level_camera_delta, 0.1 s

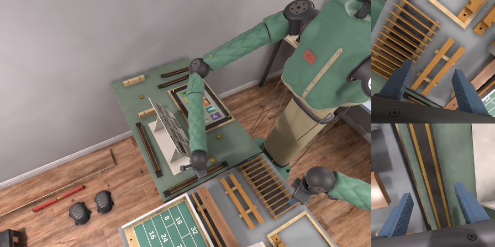R 73 1190 454, 1 100 0, -46 0 89, 60. L 468 934 260, 0 100 0, -65 0 -76, 58. Base. Camera 1267, 0 83 56, 100 -1 0

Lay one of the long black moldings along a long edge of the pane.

R501542499500500500500 L500500500 B500500500
